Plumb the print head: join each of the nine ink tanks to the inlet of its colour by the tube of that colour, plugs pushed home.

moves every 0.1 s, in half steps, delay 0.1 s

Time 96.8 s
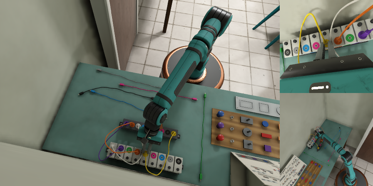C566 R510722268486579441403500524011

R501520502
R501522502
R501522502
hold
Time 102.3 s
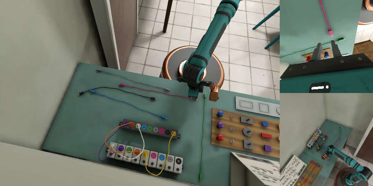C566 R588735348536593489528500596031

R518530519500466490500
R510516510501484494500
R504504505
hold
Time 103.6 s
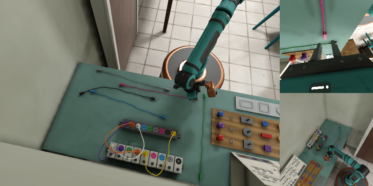C566 R592743351557582496508500600031

R500534500497502458500
R501526502498500477500
hold
R502508503500500497469
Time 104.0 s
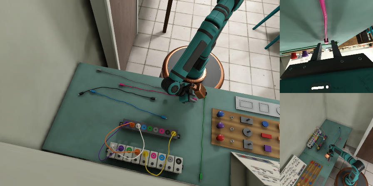C566 R591749351578562493508500600031

R501500502
hold
hold
hold
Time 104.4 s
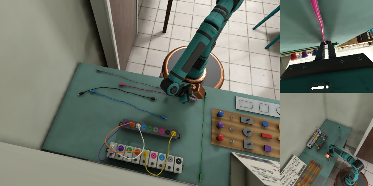C566 R591750351579561494508500600012

hold
R493482497499496506500
R483464490501492512500
R461440474500482527500
R441426456499472543500
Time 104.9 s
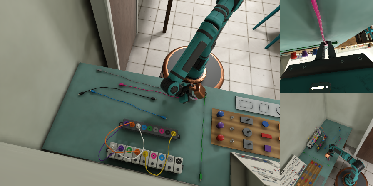C566 R590747350577564496506500600012

R424422439496462560500
R415428430493458569500
R410438422486454577500
R408446416480454581500
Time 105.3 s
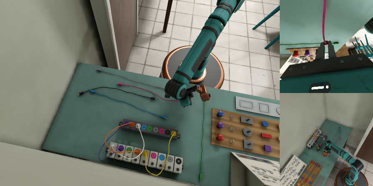C566 R577735340551586508485500599012

R406456407471454593500
R404468397462456601500
R397484387455460602500
R388498379450464595500
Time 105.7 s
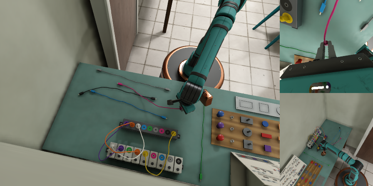C566 R561729325500600500460500592011

R383514375451470582500
R384524379454474570500
R407526405465480550500
R434524436478488531500
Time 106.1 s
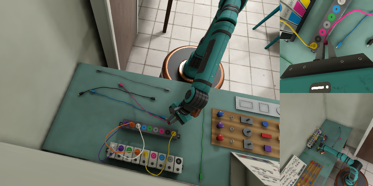C566 R541731305458586473445500584011

R465516469489494515500
R485510489495498506500
R496506498
hold
